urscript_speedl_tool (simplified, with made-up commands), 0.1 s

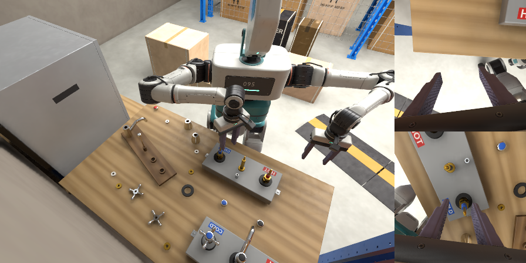R 113 691 490, 1 100 -1, -88 0 -47, 46. L 501 776 464, 0 100 0, -94 0 35, 76. Base. Camera 870, -2 78 63, 100 3 0

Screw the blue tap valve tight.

right: speedl(in_tool([-0.063, 0.020, 0.052, 0.00, 0.00, 0.00]), a=5)
right: rq_move(163)
left: speedl(in_tool([0.000, 0.000, 0.000, 0.00, 0.00, 0.00]), a=5)
left: rq_move(104)
set_base([0.000, 0.000, 0.00])
